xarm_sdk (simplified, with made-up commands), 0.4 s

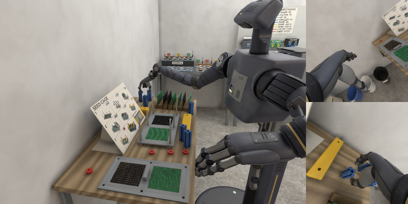R 530 -636 128, -1 0 -100, 92 -38 -1, 47, tips 15 16 124, 24 78 125, 6 78 125, -10 40 66, -22 39 60. L 360 470 342, 29 -9 -95, -91 27 -30, 96, tips 15 12 123, 21 -106 124, 4 -106 125, -13 -107 122, -28 -104 102. Base. Camera 522 769 647, -3 -92 -40, -100 5 -3
right.set_servo_cartesian([529.7, -635.8, 128.2, -179.5, 0.1, 67.4])
right.set_gripper_position(419)
right.move_thumb(15.2, 15.7, 124.2)
right.move_index(23.6, 78.3, 125.2)
right.move_middle(6.0, 77.7, 124.9)
right.move_ring(-9.9, 40.1, 66.4)
right.move_little(-21.6, 39.1, 60.1)
left.set_servo_cartesian([360.3, 470.0, 341.7, -162.3, -0.2, -106.7])
left.set_gripper_position(850)
left.move_thumb(15.0, 12.0, 123.1)
left.move_index(21.1, -105.7, 124.2)
left.move_middle(4.0, -106.2, 125.3)
left.move_ring(-12.6, -106.9, 121.6)
left.move_little(-28.2, -104.4, 102.2)
base.move(0.0, 0.0, 0.0)

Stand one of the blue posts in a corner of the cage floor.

right.set_servo_cartesian([531.5, -637.5, 125.5, -179.9, 0.2, 67.1])
right.set_gripper_position(427)
right.move_thumb(15.3, 15.0, 124.2)
right.move_index(23.4, 78.8, 125.2)
right.move_middle(6.0, 78.1, 124.9)
right.move_ring(-9.9, 40.2, 66.6)
right.move_little(-21.4, 39.1, 60.2)
left.set_servo_cartesian([359.8, 470.1, 341.6, -162.3, -0.2, -106.8])
